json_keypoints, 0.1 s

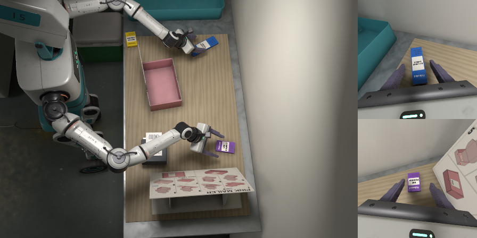R 711 -428 86, 66 -19 -73, -48 -86 -21, 86. L 750 151 73, 66 25 -71, 35 -94 -1, 86. Base. Camera 380 -797 1616, 11 33 -94, 98 -20 4
{"right": {"points": [632.5, -405.3, 173.7, 736.6, -382.6, 97.2, 686.3, -473.2, 75.2]}, "left": {"points": [670.4, 120.7, 158.1, 768.2, 101.4, 72.9, 731.2, 200.3, 73.6]}, "base": [0.0, 0.0, 0.000]}

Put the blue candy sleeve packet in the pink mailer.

{"right": {"points": [665.7, -392.7, 159.6, 763.5, -370.8, 74.9, 726.8, -470.2, 73.2]}}
